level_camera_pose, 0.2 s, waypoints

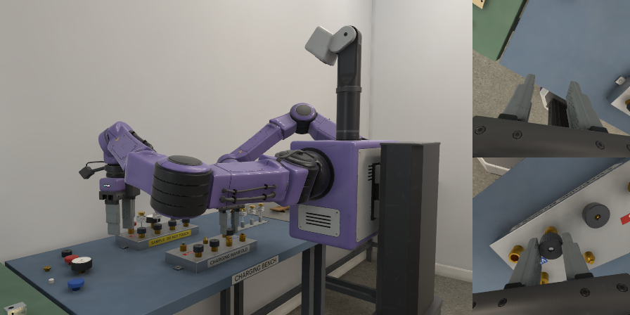R -23 317 1155, 0 100 0, -88 0 -48, 31. L -279 223 839, 0 100 1, 32 -1 95, 45. Base. Camera 405, 0 6 100, 100 0 0
R494579539500600500412500452031 L430556460500600501532499595045 B500500500

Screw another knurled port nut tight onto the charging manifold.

R494582539500600500412500452001
